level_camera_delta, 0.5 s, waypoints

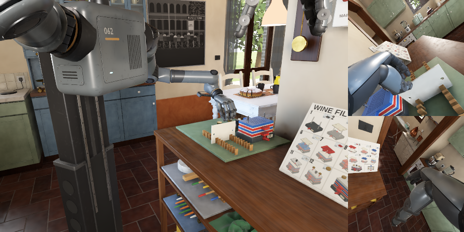R 172 -22 401, 0 100 0, 90 0 -43, 96, tips 17 -13 122, 29 106 123, 6 107 125, -18 107 121. L 258 364 1099, 15 93 -32, -40 36 84, 14, tips 17 -32 123, 25 -62 125, 6 -62 125, -14 -62 121. Base. Camera 499, -1 30 95, 100 3 0

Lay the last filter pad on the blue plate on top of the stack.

R500500500 L499529501500501500501t500500500i500500501m500500500r500499500
